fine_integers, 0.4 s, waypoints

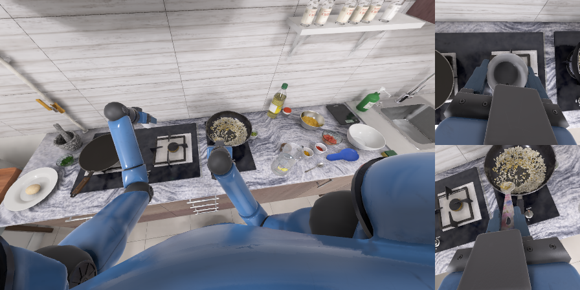R 458 -84 280, 70 -13 -70, -18 -98 1, 25. L 692 260 274, 57 -14 -81, -24 -97 0, 69. Base. Head -10 56. Camera 101 -12 837, 55 -10 -83, -17 -98 0
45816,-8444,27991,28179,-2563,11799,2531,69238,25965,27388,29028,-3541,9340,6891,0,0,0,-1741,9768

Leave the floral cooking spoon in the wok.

51035,-7937,25007,27972,-2029,12806,1075,69215,25946,27422,29025,-3543,9344,5900,-1,-5,2,-1718,9767
